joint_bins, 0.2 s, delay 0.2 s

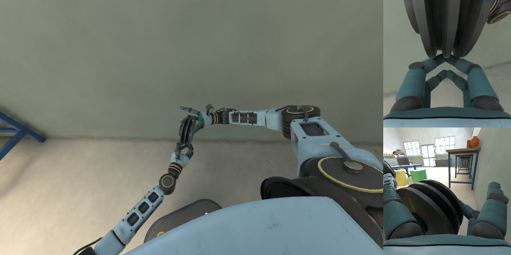R joints 59 53 -97 73 15 67 139, 503 -144 592, 15 98 9, 99 -15 -2, 112, tips 19 -93 114, 19 80 125, -19 16 129, -19 -25 130. L joints 10 11 -62 86 100 17 7, 446 -139 476, 73 -67 -14, -68 -73 1, 0, tips 18 3 130, 19 -7 130, -19 -5 130, -19 5 130. Torso joints 364. Base. Head -22 52. Camera 126 -30 1056, 57 -23 -79, -38 -93 0

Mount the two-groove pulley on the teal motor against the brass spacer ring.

127 128 129 128 130 128 127 255 128 128 128 128 128 128 128 128 128 128 128 128 128 128 128 128 128 128 128 0 128 128 128 128 128 128 128 128 128 128 128 128 128 103 141 145 128 128
